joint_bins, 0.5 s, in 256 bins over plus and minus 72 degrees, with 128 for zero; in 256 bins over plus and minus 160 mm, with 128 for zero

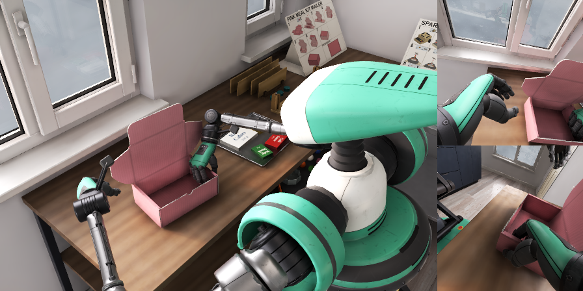R joints 65 22 -52 50 95 -90 -65, 534 -105 34, -34 4 -94, 1 100 4, 3, tips 16 33 124, 20 52 125, 6 51 124, -12 49 121, -27 47 109. L joints 42 61 -29 103 76 -46 53, 595 230 209, 15 -73 -66, -98 -21 0, 26, tips 15 -27 124, 21 -67 125, 4 -67 125, -13 -68 122, -28 -70 109. Torso joints 222. Base. Camera -190 679 998, 53 -60 -60, -75 -66 -1

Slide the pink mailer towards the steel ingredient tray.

128 127 127 128 127 129 130 0 127 128 129 128 128 128 128 128 128 128 128 128 128 128 128 126 129 129 127 132 129 125 67 128 128 128 128 128 128 128 128 128 128 128 128 128 128 128 128 128 38 128
